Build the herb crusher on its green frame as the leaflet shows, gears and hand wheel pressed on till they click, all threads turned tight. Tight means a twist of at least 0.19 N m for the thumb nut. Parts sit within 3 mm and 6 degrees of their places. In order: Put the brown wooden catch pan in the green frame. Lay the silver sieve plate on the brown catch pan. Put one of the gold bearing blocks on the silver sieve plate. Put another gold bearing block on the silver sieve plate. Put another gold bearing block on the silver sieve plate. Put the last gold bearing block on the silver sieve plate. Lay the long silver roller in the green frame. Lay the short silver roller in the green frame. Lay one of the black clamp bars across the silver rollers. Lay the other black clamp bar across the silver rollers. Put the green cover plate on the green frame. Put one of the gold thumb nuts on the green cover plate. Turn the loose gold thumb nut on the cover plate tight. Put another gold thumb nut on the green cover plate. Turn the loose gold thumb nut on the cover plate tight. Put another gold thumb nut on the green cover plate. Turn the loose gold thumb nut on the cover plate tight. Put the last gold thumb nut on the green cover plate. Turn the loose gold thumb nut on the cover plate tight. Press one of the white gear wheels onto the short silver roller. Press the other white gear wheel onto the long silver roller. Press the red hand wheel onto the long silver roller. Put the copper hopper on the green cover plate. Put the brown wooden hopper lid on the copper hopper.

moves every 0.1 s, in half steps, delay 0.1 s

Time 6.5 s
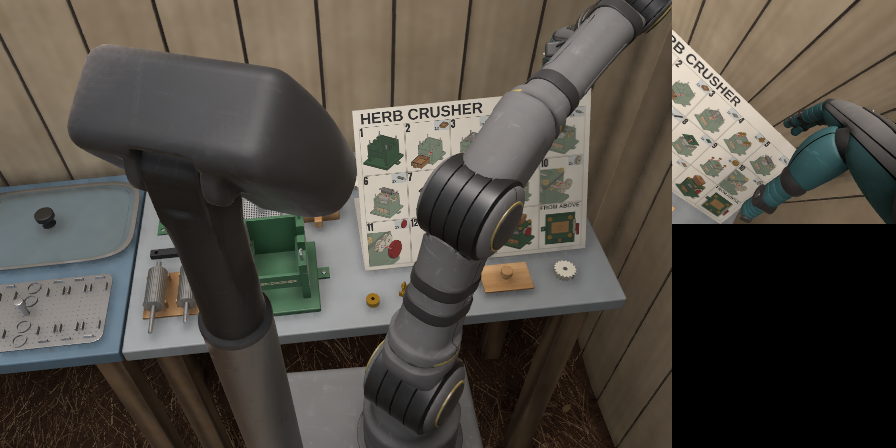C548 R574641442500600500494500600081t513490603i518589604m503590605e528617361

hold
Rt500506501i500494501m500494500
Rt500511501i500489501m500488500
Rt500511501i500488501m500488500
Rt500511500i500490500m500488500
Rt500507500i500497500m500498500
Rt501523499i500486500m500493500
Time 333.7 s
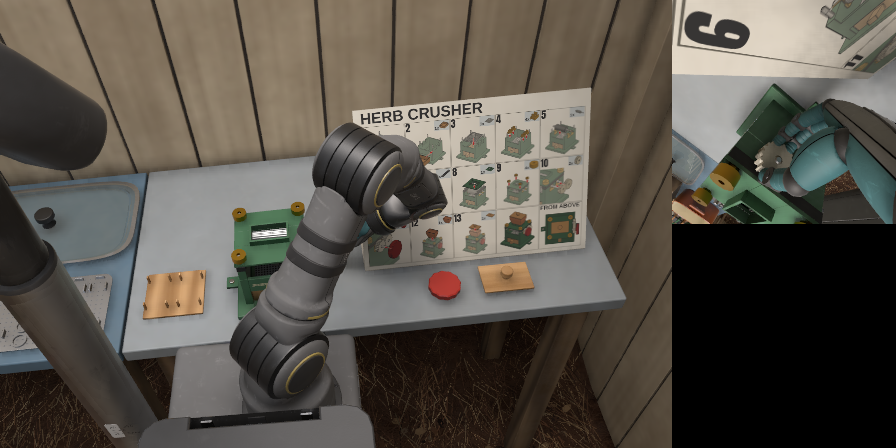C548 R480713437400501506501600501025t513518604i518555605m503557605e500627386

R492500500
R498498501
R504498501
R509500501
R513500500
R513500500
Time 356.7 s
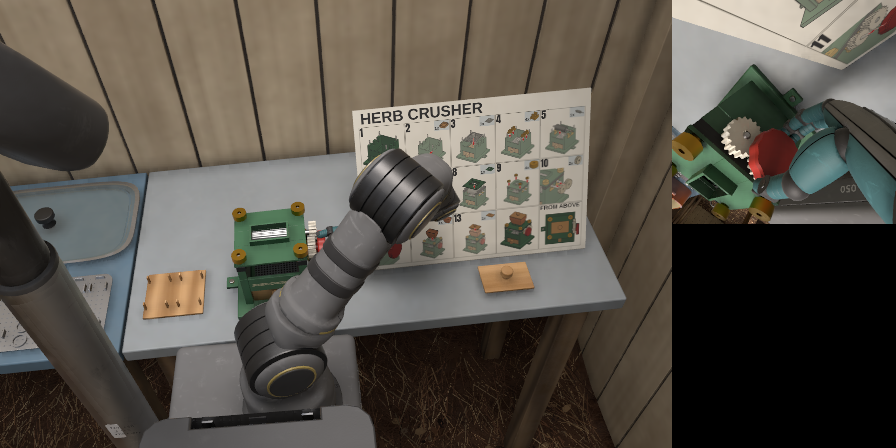C548 R484712428400501490501600501049t513509604i518569605m504571605e511631378

R513498502t501528494
hold
hold
hold
R500500500t500514498i500490499m500495499
R498500501t500499500i500499500m500499500
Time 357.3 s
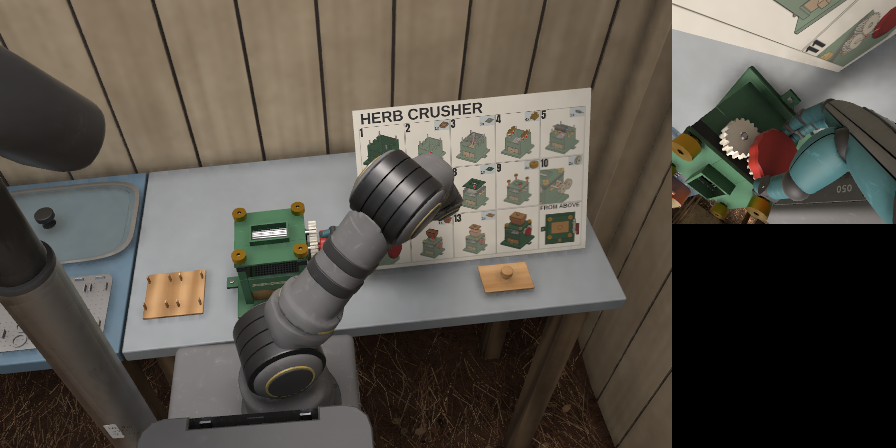C548 R485712428401501490501600501049t513509604i518569605m503572605e511631378

Ri500501500m500501500
R504500501t500499500i500502500m500502500
R524500503t500499500i500502500m500502500
R544500505t500498500i500502500m500503500
R543500504t500491500i499508500m500508500
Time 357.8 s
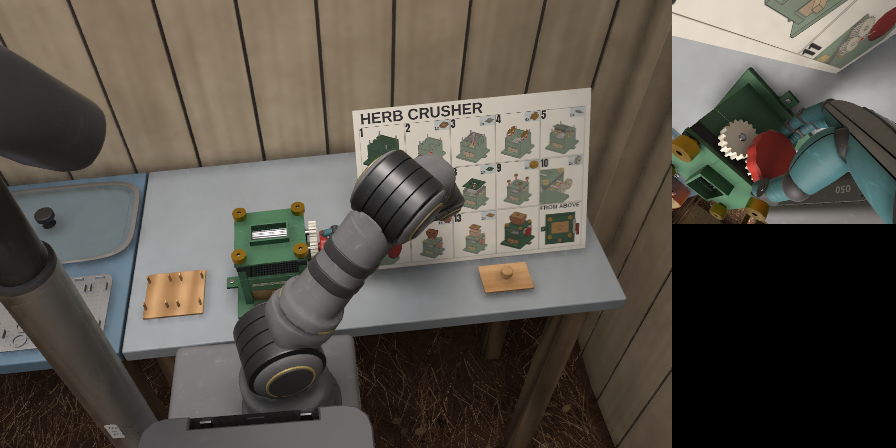C548 R488712428400501490501600501055t513506604i518572605m503574605e512632378

Rt500491500i499509500m500508500
Rt500493500m500505500
Rt500498500m500501500
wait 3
R514494504499500496500t500503500i500498500m500498500
R526482511497500490500t500508500i500492500m500492500
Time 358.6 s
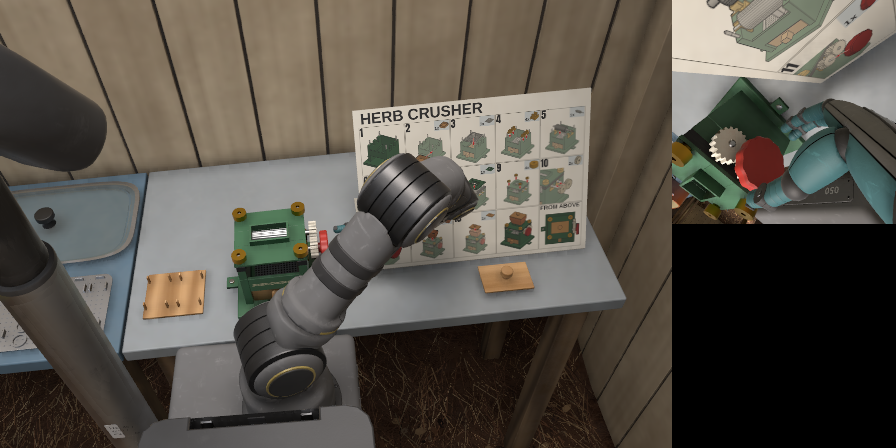C548 R491712428400501490501600501071t512498604i517581605m503581605e513632378

R525442532491502465500t500512500i500488500m500488500
R505402557483502438500t500512500i500489500m500488500
R470372578478500415500t500511500i500489500m500488500
R438366592474496403500t500511500i500488500m500488500
R418370601474490395500t500501500i500498500m500499500
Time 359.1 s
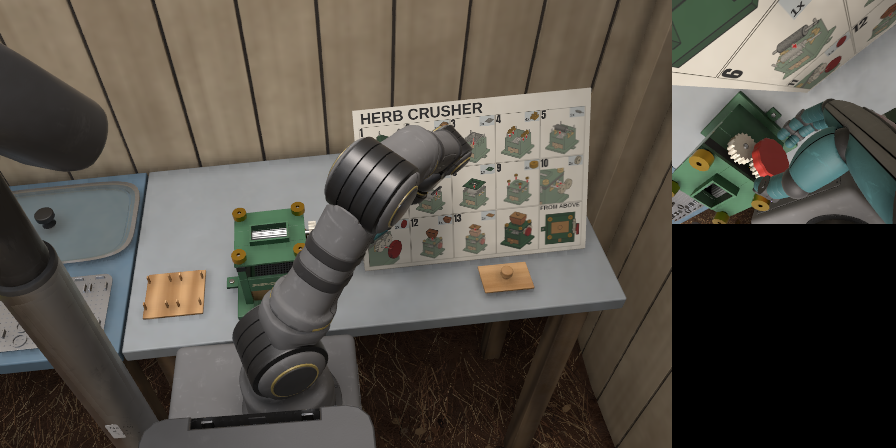C548 R493698437407534489535593491041t513512605i517566606m503566606e495622378

R412378609475484391500t501510498i500493499m500496499
R417390618477478386500t500501500i500497500m500497500
R427408623482470386500t500504500
R447436619489466395500t500504500i500496500m500498500
R466462609494464406500t501516496i500489497m500495498e390592620
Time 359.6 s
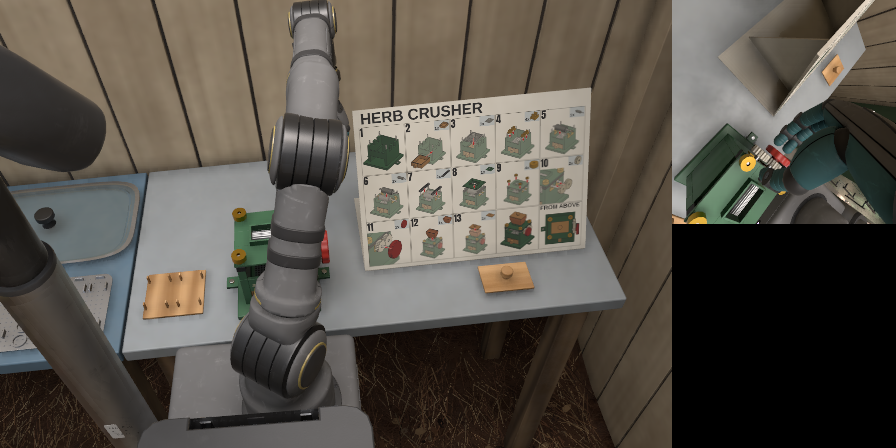C548 R479677459460586468592539490028t513519604i517559605m503559606e481630399

R489486602502462411500t500501500i501500500m500499500e384582584
R522510604513456412500e404560548
R554536607524452415500t499492502m500502501
R589564598532454427500
R609584584535460445500
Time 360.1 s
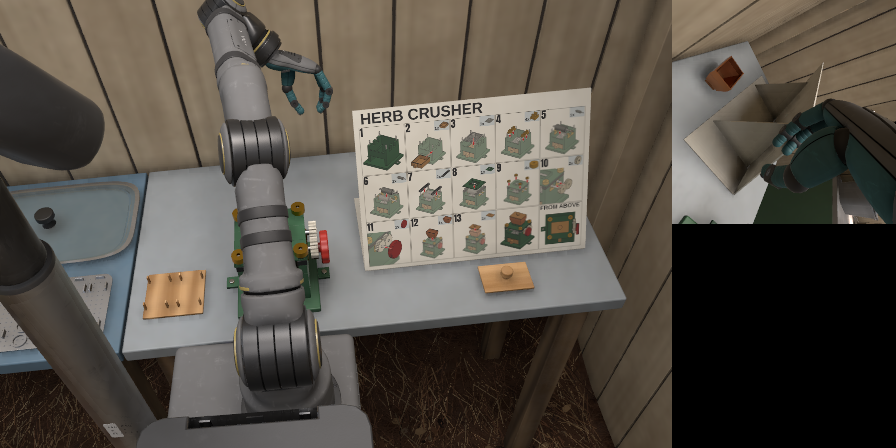C548 R483676481526593473596478517024t513521604i518558605m503558605e464641410

R623598567536468466500
R629608552534476481500
R630616542530482495500
R625618533524486503500
R610612523517490507500
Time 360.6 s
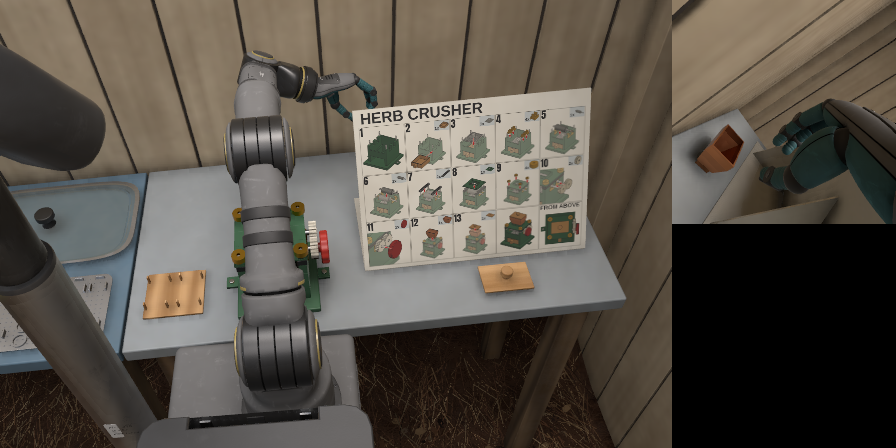C548 R509698496547588505585453525026t512520605i518558605m503559605e470641411

R586594515511494507500
R554564506e527522515
hold
hold
hold
